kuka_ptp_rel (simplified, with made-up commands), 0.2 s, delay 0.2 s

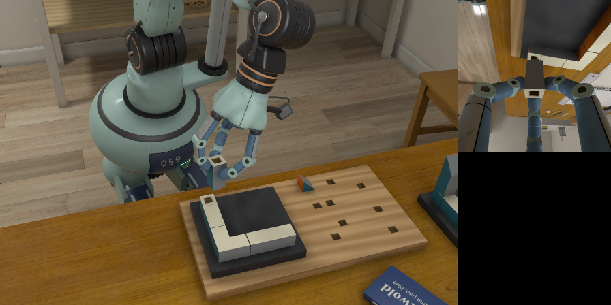R joints 1 3 96 -28 71 43, 455 -118 141, -4 -44 -90, 83 -51 21, 22, tips 0 -21 147, 18 11 146, -13 7 144. Torso joints 30. Base. Camera 979 -424 658, -65 42 -63, 53 85 1

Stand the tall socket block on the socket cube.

PTP_REL {A1 0.11, A2 0.56, A3 -0.53, A4 -0.01, A5 0.66, A6 0.61}
GRIP(6.8)
